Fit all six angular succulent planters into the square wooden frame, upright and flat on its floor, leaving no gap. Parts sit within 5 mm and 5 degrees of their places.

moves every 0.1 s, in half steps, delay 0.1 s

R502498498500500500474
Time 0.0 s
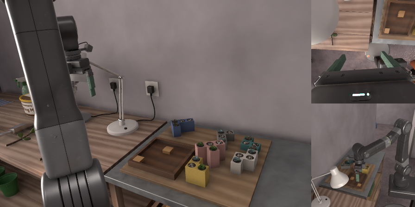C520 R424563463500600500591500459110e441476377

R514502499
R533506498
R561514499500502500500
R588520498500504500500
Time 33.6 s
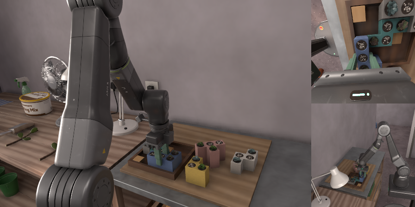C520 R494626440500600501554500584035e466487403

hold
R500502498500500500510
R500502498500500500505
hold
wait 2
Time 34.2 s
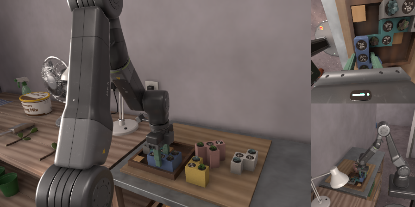C520 R494626440500600501554500584045e466487404

R498498498
hold
hold
hold
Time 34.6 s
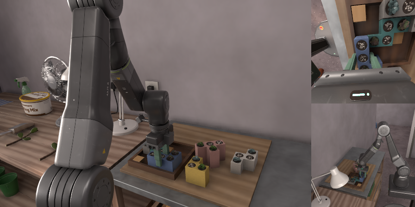C520 R494626440500600501554500584040e466487404

R500480500
R500460500
R502444498500502500500
R511440496500506500540
R540446495500524500540
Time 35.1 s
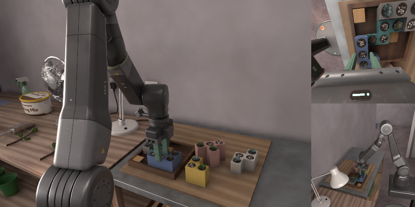C520 R494619440500600501554500584040e464484398

R568458497500542500540
R590474497500554500540
R601484495500562500524
R605492493498564500500
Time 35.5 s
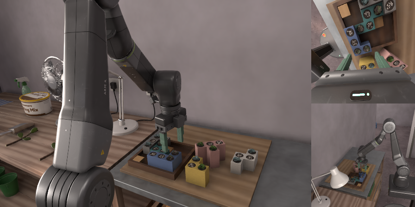C520 R510610439500600501579500562084e471483393

R605496493498564500500
R603500493500564498500
R603500493500564498500
R603502495500562498500
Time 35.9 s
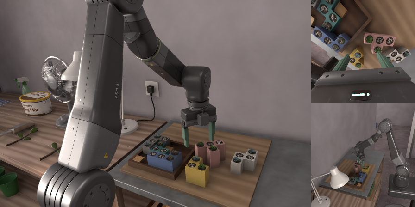C520 R530609438500600501597500523085e480486395

R603508495498562500500
R601514495498562500500
R597522494500560498500
R580530495500552498500
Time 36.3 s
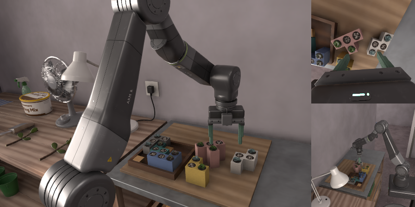C520 R556612437500600500596500471085e497495400

R560536495500538498500
R535536498500522498500
R514528499500510500500
R502514498
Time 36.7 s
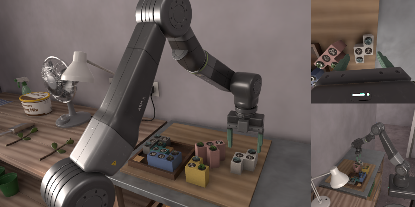C520 R567619437500600500586500448085e505502403

hold
R496498499500500498500
hold
hold
